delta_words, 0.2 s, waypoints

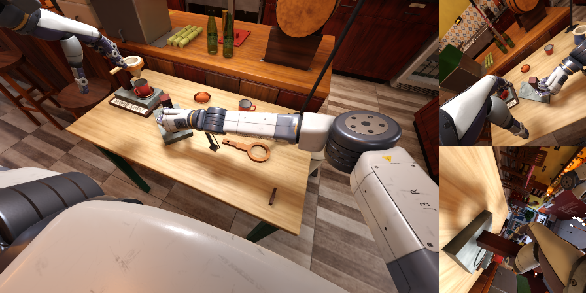R -180 428 441, -42 36 83, -89 1 -45, 26, tips 16 26 124, 24 67 125, 7 67 125, -10 43 56, -22 42 51. L -280 222 369, 0 100 0, -40 0 -92, 96, tips 15 12 123, 21 -106 124, 4 -106 125, -13 -107 122, -28 -104 102. Base. Camera 1338, 0 82 58, 100 0 0

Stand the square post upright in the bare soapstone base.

R down 2 tipaway 0 close 15t502522493i498487496m500490496r500499500l500500500 L right 0
